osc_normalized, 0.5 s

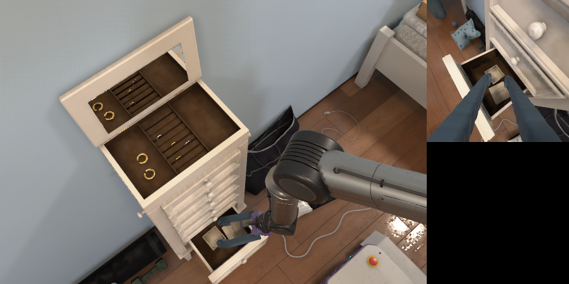R 674 332 356, 36 31 -88, 76 -65 8, 55. Camera 385 515 1912, 37 -23 -90, -62 -79 -5

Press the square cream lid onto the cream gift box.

[-0.056, -0.106, -0.046, -0.085, 0.084, 0.513, 0.25]
